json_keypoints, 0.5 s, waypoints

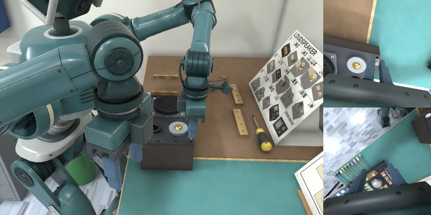R 382 -311 309, 0 1 -100, 5 100 1, 56. L 410 6 151, 0 -1 -100, 35 -94 1, 13. Base. Camera 559 -591 656, -31 76 -57, 93 38 0
{"right": {"points": [382.3, -312.5, 428.7, 379.8, -349.6, 308.4, 383.6, -273.3, 309.1]}, "left": {"points": [410.1, 6.9, 271.1, 415.2, -9.7, 151.3, 404.0, 20.8, 151.0]}, "base": [0.0, 0.0, 0.000]}

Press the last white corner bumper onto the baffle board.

{"right": {"points": [382.1, -312.3, 429.1, 379.7, -349.4, 308.8, 383.5, -273.1, 309.4]}, "left": {"points": [410.5, 6.7, 258.5, 413.4, -4.1, 138.6, 406.5, 14.7, 138.4]}, "base": [0.2, 0.3, 0.000]}
